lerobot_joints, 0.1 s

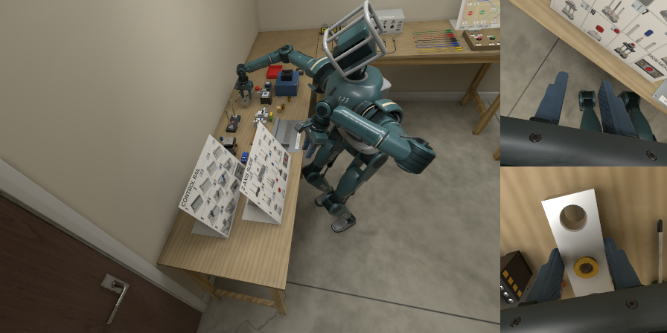R joints 90 84 -105 65 -84 77 -71, 369 -655 876, 0 0 -100, 78 -63 0, 44. L joints 137 59 -101 121 -69 91 51, 381 216 1160, 30 -6 -95, -19 -98 0, 35. Torso joints 381. Base. Camera 717 807 1912, -11 -64 -76, -92 35 -16
{"right_j1.pos": 89.9, "right_j2.pos": 83.9, "right_j3.pos": -104.6, "right_j4.pos": 64.6, "right_j5.pos": -83.9, "right_j6.pos": 76.9, "right_j7.pos": -71.1, "right_grip.pos": 40, "left_j1.pos": 136.8, "left_j2.pos": 58.6, "left_j3.pos": -101.4, "left_j4.pos": 121.0, "left_j5.pos": -68.5, "left_j6.pos": 90.9, "left_j7.pos": 51.3, "left_grip.pos": 32, "t1.pos": 381.0, "forward.pos": 0.0, "left.pos": 0.0, "turn_left.pos": 0.0}

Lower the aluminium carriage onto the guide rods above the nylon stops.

{"right_j1.pos": 94.4, "right_j2.pos": 84.2, "right_j3.pos": -100.5, "right_j4.pos": 68.5, "right_j5.pos": -87.6, "right_j6.pos": 84.6, "right_j7.pos": -67.9, "right_grip.pos": 31, "left_j1.pos": 136.8, "left_j2.pos": 58.7, "left_j3.pos": -101.5, "left_j4.pos": 121.1, "left_j5.pos": -68.6, "left_j6.pos": 90.9, "left_j7.pos": 51.3, "left_grip.pos": 32, "t1.pos": 381.1, "forward.pos": -0.1, "left.pos": 0.1, "turn_left.pos": 0.0}
